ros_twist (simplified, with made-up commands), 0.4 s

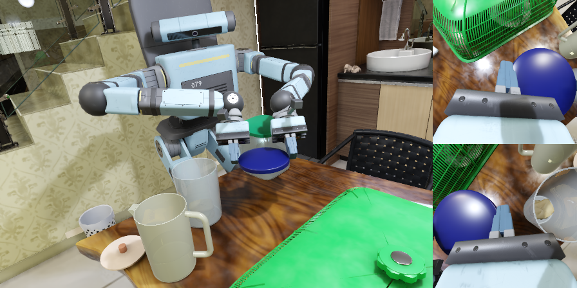R 682 -292 189, 51 -43 -74, -63 -78 2, 0. L 782 -164 190, 62 -48 -62, -62 -79 -1, 0. Camera 1262 -700 539, -79 48 -39, 57 81 -13

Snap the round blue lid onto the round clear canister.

right_twist: {linear: {x: -0.119, y: -0.129, z: 0.071}, angular: {x: 0.01, y: -0.01, z: -0.04}}
right_gripper: {position: 0.000}
left_twist: {linear: {x: -0.114, y: -0.136, z: 0.072}, angular: {x: 0.01, y: -0.01, z: -0.05}}
left_gripper: {position: 0.000}
